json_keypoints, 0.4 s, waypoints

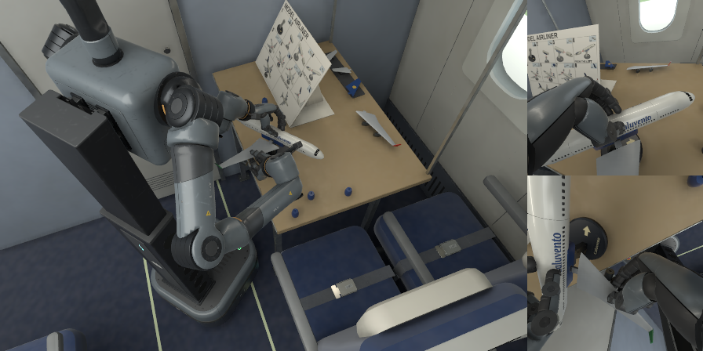R 242 -216 982, 37 91 -17, -9 -14 -99, 0, tips 17 42 122, 24 57 124, 6 57 124, -14 43 57. L 347 -245 1010, -1 -43 -90, -100 5 -2, 19, tips 18 -33 121, 25 -64 123, 6 -72 124, -13 -41 60. Base. Camera -320 -660 1939, 44 33 -84, 52 -85 -6
{"right": {"points": [197.0, -325.2, 1002.0, 242.4, -214.2, 991.8, 240.6, -217.0, 972.1], "thumb": [17.0, 41.5, 122.4], "index": [24.4, 57.4, 124.2], "middle": [5.6, 56.6, 123.7], "ring": [-13.6, 42.9, 56.6]}, "left": {"points": [348.3, -194.1, 1118.3, 328.0, -244.2, 1009.4, 366.5, -246.3, 1010.0], "thumb": [17.9, -32.9, 121.1], "index": [25.1, -64.4, 123.4], "middle": [5.6, -71.6, 123.9], "ring": [-13.3, -40.6, 60.1]}, "base": [0.0, 0.0, 0.000]}

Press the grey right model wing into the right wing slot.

{"right": {"points": [210.5, -326.0, 1001.2, 256.0, -214.9, 991.9, 254.2, -217.7, 972.0], "thumb": [28.3, 88.7, 87.3], "index": [22.5, 28.1, 107.8], "middle": [5.6, 31.4, 106.9], "ring": [-13.5, 43.0, 56.8]}, "left": {"points": [349.3, -194.3, 1109.7, 336.6, -243.4, 1000.4, 359.5, -244.6, 1000.7], "thumb": [24.9, -76.9, 94.1], "index": [23.2, -41.0, 113.4], "middle": [5.6, -46.4, 112.6], "ring": [-13.3, -41.5, 57.1]}}
